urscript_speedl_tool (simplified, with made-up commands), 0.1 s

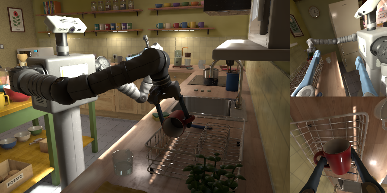R 111 319 823, 32 94 13, -90 26 35, 75. L -50 113 1395, -48 7 -88, -79 41 46, 124. Camera 492, 0 25 97, 100 1 0

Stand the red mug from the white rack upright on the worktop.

right: speedl(in_tool([-0.011, 0.004, -0.019, 0.04, -0.02, -0.11]), a=5)
right: rq_move(120)
left: speedl(in_tool([0.000, 0.000, 0.000, 0.00, 0.00, 0.00]), a=5)
left: rq_move(0)
